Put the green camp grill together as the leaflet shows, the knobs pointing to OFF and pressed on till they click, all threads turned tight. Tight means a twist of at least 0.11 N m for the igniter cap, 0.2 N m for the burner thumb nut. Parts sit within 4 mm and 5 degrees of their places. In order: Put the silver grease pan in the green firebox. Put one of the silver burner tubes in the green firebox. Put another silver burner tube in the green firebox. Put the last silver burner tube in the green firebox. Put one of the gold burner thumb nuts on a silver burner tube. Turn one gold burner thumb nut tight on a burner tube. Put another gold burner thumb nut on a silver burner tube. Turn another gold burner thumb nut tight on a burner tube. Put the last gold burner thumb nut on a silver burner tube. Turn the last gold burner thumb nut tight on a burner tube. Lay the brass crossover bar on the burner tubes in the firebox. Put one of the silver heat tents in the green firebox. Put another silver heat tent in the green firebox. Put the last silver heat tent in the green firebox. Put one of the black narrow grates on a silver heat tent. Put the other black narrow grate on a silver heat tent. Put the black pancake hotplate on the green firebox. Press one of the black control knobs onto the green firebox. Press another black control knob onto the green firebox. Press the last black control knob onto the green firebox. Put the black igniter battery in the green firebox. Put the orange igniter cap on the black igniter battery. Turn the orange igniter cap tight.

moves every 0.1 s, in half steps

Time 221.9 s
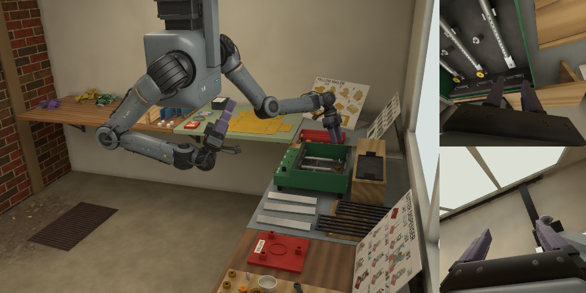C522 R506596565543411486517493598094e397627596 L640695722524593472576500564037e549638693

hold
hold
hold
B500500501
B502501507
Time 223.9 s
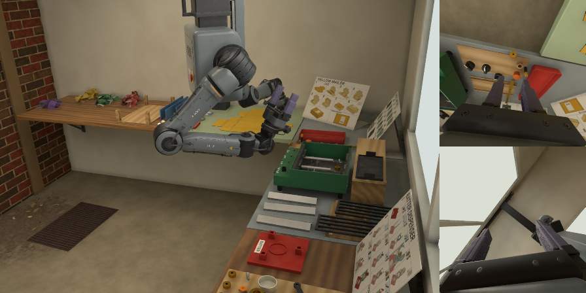C522 R559596608544411510463492593094e451627578 L593695812535593488533499594037e530638740

hold
hold
hold
R500502500 L500502500
R500514500e500514500 L500514500e500514500
R500532500e500532500 L500532500e500532500
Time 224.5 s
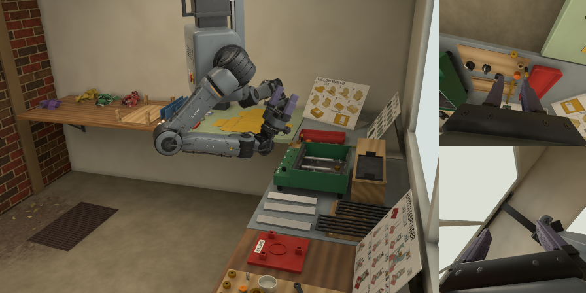C522 R559598608544411510464493593094e450628578 L593696812535593488533499594037e530639740

R500544500e500542500 L500544500e500542500
R500548500e503544499 L500548500e499542502
R500546500e503542499 L500546500e499540502
R500538500e500540500 L500538500e500540500
R500524500e497534501 L500524500e504536497
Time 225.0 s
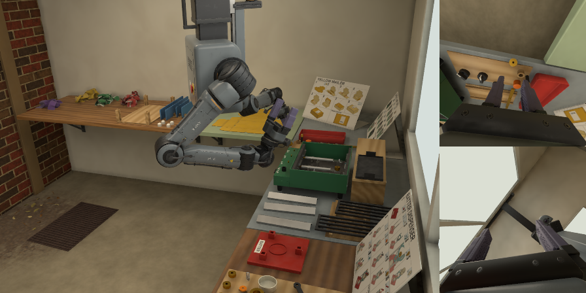C522 R559610608544411510463493593094e451640578 L593709812535593488533500594037e530650740

hold
hold
hold
hold
hold
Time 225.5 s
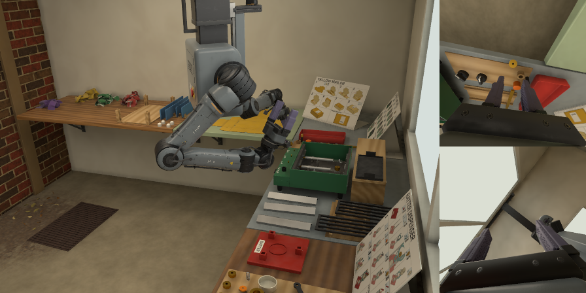C522 R559611608544411510464493593094e450642578 L593710812535593488533499594037e530653740

L502518496
L505538494500502500500
L506554492
L506558492500502500500
L505548494
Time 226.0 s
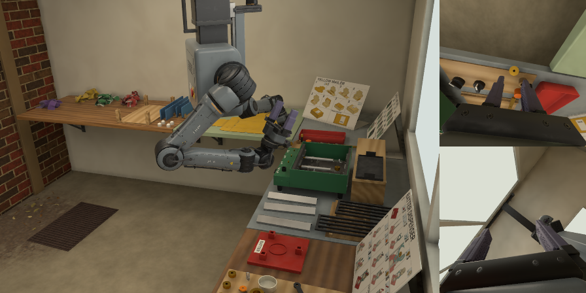C522 R559611608544411510463493593094e450642578 L594720810535593487534500594037e528653742

L504530497
L500516500500500500500
L500508500
hold
hold
hold
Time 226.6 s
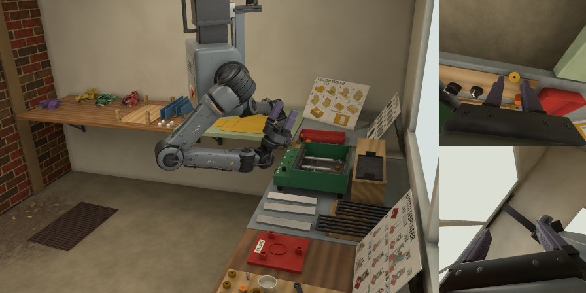C522 R559611608544411510463493593094e450642578 L595725810535593487535500594037e528652744

hold
hold
L497496501495500491504
L495490502492500480500
L494484504490500471500
L491480505489498463500
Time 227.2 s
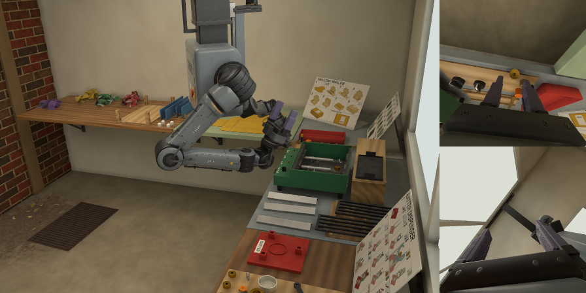C522 R559611608544411510463493593094e450642578 L593722810550585482534500594041e529652743

L488478507488498461500
L488478507487500463500
L493480505488500470500
L496486503493500479500
L497494501496500489500
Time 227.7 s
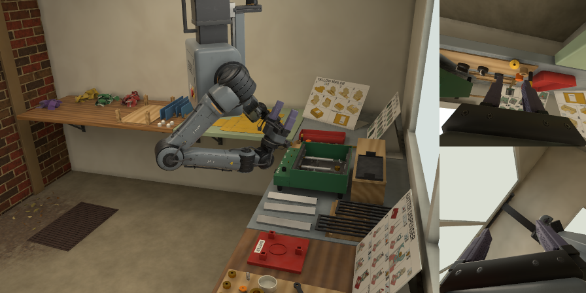C522 R559611608544411510463493593094e450642578 L591717812572565475534499594041e530649748

hold
hold
L500500500
R500502500
R500510500e500512500 L500510500e504512495
R500526500e500528500 L500526500e504528495
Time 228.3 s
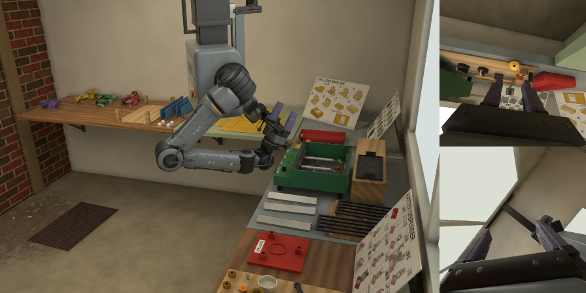C522 R559613608544411510464493593094e450643578 L591719812572565475534499594041e530649748

R500536500e499538502 L501538498e504538497
R500538500e499538502 L500538500e501538498
R500528500e500530500 L500528500e500530500
R500512500 L500512500e500514500
hold
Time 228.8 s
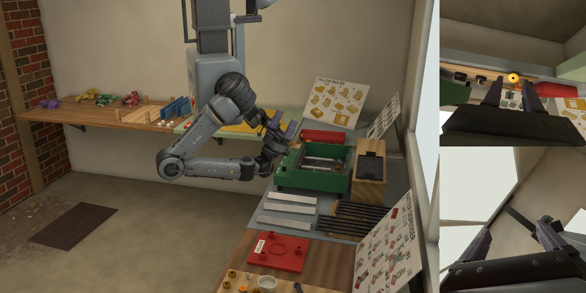C522 R559620608544411510464493593094e450651578 L591726811572565475534499594041e530658748

hold
hold
hold
L499502502
hold
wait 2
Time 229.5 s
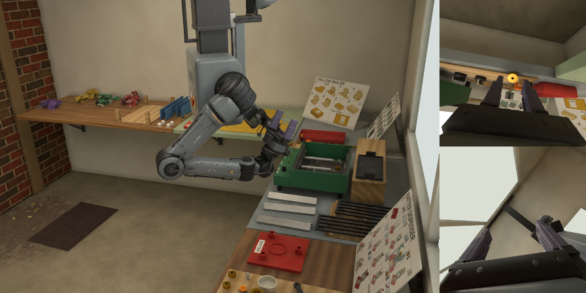C522 R559620608544411510463493593094e450651578 L591726812572565475534499594041e530657748

hold
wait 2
L503502499502500501500
L505504498
L506506496502500501500
L506506496501500503500
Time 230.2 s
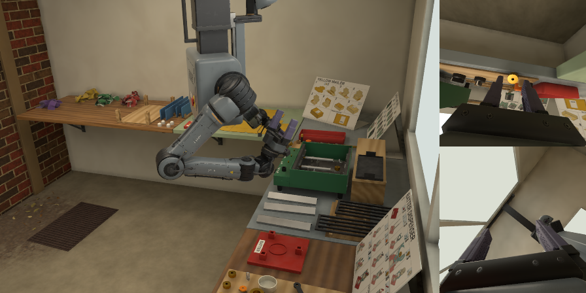C522 R559620608544411510463493593094e450651578 L592727811571566476534498594041e530658748

L506506496501498503500
L508506497
L508506497502500501500
L507506499
L505506498
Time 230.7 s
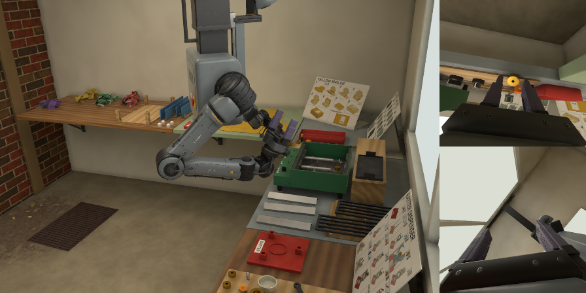C522 R559620608544411510464493593094e450651578 L594729810571567477533498594041e530658747

L505506498
L507506499
L507506499
L508506497
L506508496
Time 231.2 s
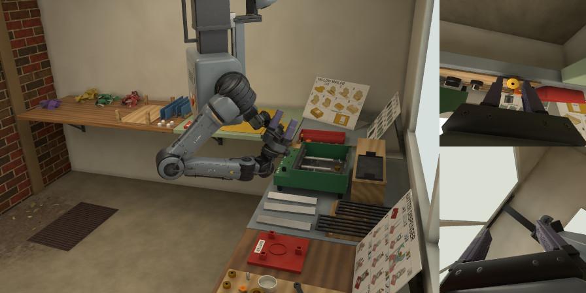C522 R559620608544411510464493593094e450651578 L596731810571567477533498594041e529658748

L506508496
L507506499
L505504498
L503502499
hold
hold
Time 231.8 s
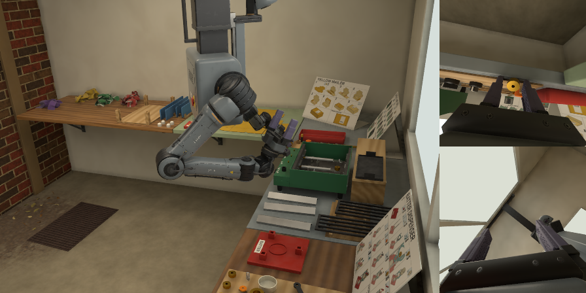C522 R559620608544411510463493593094e450651578 L597732809571567477533498594041e529658749

L500500500500500500474
hold
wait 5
L500500500500500500491
hold
hold
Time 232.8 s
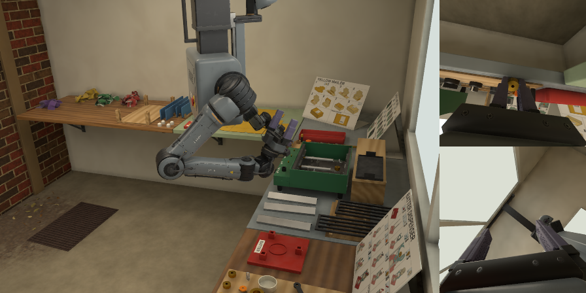C522 R559620608544411510464493593094e450651578 L597732809571567477533498594022e529658749

R500498500 L500496500
R500488500e500488500 L500488500e504488497
R500474500e500474500 L500476500e500474500
R500464500e500464500 L502462501e500464500
R500454500e499460502 L500452500e504462495
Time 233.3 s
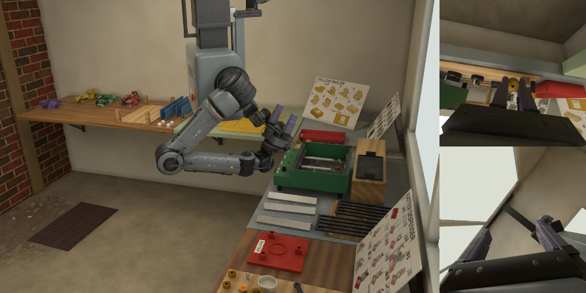C522 R559614608544411510464493593094e450646578 L597725810571567477533498594022e529653748

R500450500e497458501 L500450500e505460494
R500458500e500460500 L500458500e502460496
R500462500e500460500 L500462500e500460500
R500462500e500460500 L500460500e498460499
R500460500e500460500 L500460500e498460499
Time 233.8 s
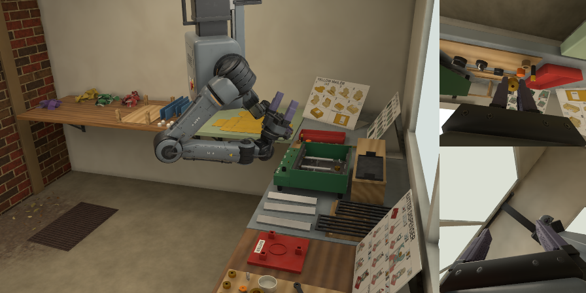C522 R559601608544411510463493593094e450635578 L597713809571567477533498594022e530642747

R500460500e500460500 L500460500e500460500
R500460500e500460500 L500460500e500460500
R500462500e501460498 L500462500e497460501
R500462500e501460498 L500462500e497460501
R500460500e500460500 L497460501e500460500
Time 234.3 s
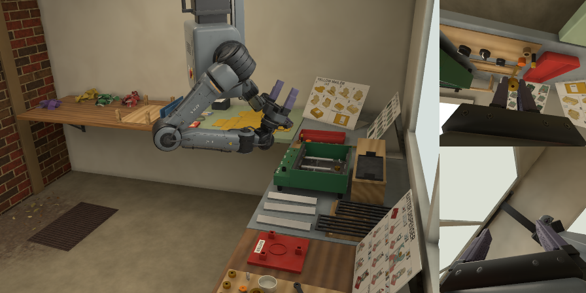C522 R559590608544411510464493593094e450623578 L597702809571567477533498594022e530631747

R500460500e500460500 L500460500e500460500
R500464500e502462501 L500464500e499460502
R500470500e503462499 L500470500e495460506
R500482500e503474499 L500482500e492470507
L500494500
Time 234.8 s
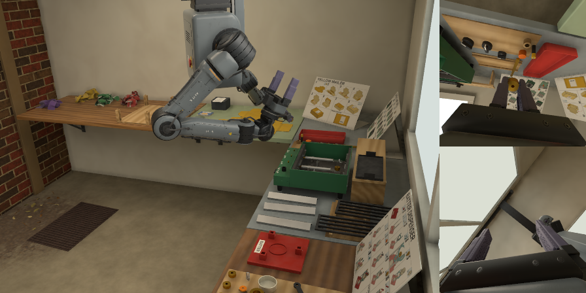C522 R559583608544411510464493593094e450613578 L597695809570567477533498594022e529620748

hold
hold
hold
hold
B501499497
